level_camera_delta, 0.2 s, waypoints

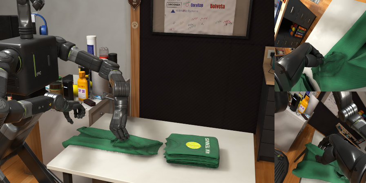R -313 617 1401, 12 95 29, 38 -32 87, 29, tips 15 25 124, 21 69 125, 4 69 125, -13 70 122, -28 71 109. L -72 657 1280, 29 94 19, 41 -30 86, 0, tips 14 -41 125, 22 -52 126, 4 -48 125, -13 -47 121, -27 -48 110. Base. Camera 1531, 0 32 95, 100 0 0

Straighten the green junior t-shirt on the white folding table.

R500501500500500500499t500500500i500500500m500499500r500500500l500499500 L516474523500500500501t505466484i497522490m501508496r500500500l500500500 B500500500
